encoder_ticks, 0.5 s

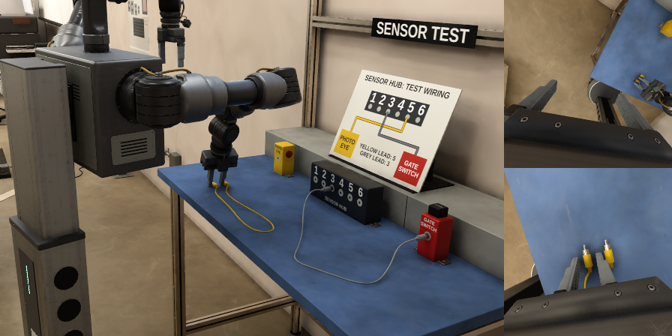R joints 91 3 -112 100 -50 -11 -69, 466 58 880, 10 33 -94, 96 -29 0, 30. L joints 147 33 -140 89 -81 45 129, 513 387 1235, 0 0 -100, 0 -100 0, 110. Torso joints 758. Base. Camera -560 -1304 1478, 62 72 -31, 76 -65 2
3080,2084,775,3189,1483,1926,1262,30,3716,2425,456,3062,1130,2554,3514,110,758,0,0,2048

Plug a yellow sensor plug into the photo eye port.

3074,2082,772,3184,1486,1922,1259,0,3716,2425,456,3061,1130,2555,3514,110,758,0,0,2048
